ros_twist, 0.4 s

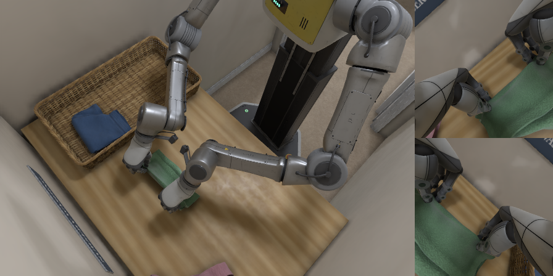R 699 13 61, -7 -3 -100, 96 27 -8, 2, tips 16 37 135, 25 55 136, 7 56 137, -11 51 131. L 678 172 61, -7 0 -100, -100 1 7, 1, tips 16 -39 136, 26 -55 136, 7 -57 138, -11 -51 132. Base. Camera 809 440 1089, -31 -34 -89, -80 60 6

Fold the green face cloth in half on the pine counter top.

right_twist: {linear: {x: -0.054, y: -0.007, z: 0.079}, angular: {x: 0.03, y: -0.11, z: 0.00}}
right_gripper: {position: 0.000}
right_thumb: {thumb_x: 0.000, thumb_y: 0.000, thumb_z: 0.000}
right_index: {index_x: 0.000, index_y: 0.000, index_z: 0.000}
right_middle: {middle_x: 0.000, middle_y: 0.000, middle_z: 0.000}
right_ring: {ring_x: 0.000, ring_y: 0.000, ring_z: 0.000}
left_twist: {linear: {x: -0.052, y: -0.007, z: 0.079}, angular: {x: -0.01, y: -0.11, z: 0.00}}
left_gripper: {position: 0.000}
left_thumb: {thumb_x: 0.000, thumb_y: 0.000, thumb_z: 0.000}
left_index: {index_x: 0.000, index_y: 0.000, index_z: 0.000}
left_middle: {middle_x: 0.000, middle_y: 0.000, middle_z: 0.000}
left_ring: {ring_x: 0.000, ring_y: 0.000, ring_z: 0.000}
cmd_vel: {linear: {x: 0.000, y: 0.000}, angular: {z: 0.000}}
